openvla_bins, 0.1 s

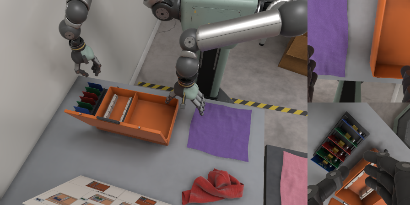R -292 -143 972, 8 55 83, 86 -46 22, 22, tips 0 -24 145, 23 16 147, 0 16 147, -23 16 147. L 130 8 875, 9 55 83, -95 -19 23, 126, tips 0 76 145, 23 -74 147, 0 -74 147, -23 -74 147. Base. Camera 896, -9 -55 -83

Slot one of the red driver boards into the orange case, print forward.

125 132 129 127 122 119 25 128 135 126 128 124 126 128 124 126 128 124 126 128 128 128 128 128 128 255 128 128 128 128 128 128 128 128 128 128 128 128 128 128 128
